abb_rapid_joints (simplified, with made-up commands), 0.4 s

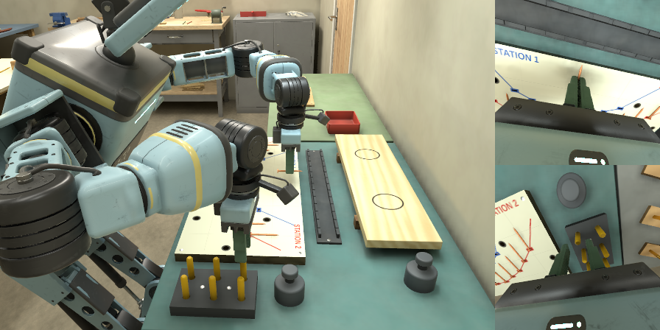R joints 141 66 -107 123 -81 88 -120, 424 -309 934, 0 0 -100, -9 -100 0, 32. L joints 126 22 -96 94 95 -86 71, 514 70 904, 0 0 -100, 0 -100 0, 3. Torso joints 369. Base. Camera 492 -904 1406, -8 89 -45, 100 8 -2
T_ROB_R: MoveAbsJ [141.2,66.1,-107.0,122.6,-81.2,87.6,-119.8], v10, fine, tool0;
T_ROB_R: g_MoveTo 31.6;
T_ROB_L: MoveAbsJ [125.7,22.4,-95.7,94.4,95.1,-86.4,71.5], v10, fine, tool0;
T_ROB_L: g_MoveTo 2.6;
Set_torso [368.8];
Set_base [0.0,0.0,0.0];

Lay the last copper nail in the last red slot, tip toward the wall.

T_ROB_R: MoveAbsJ [141.7,66.2,-106.7,122.7,-80.9,88.0,-119.8], v10, fine, tool0;
T_ROB_L: MoveAbsJ [127.5,26.4,-95.5,113.7,95.7,-85.6,86.6], v300, fine, tool0;
T_ROB_L: g_MoveTo 0.0;
Set_torso [365.2];
Set_base [0.1,-0.1,0.0];
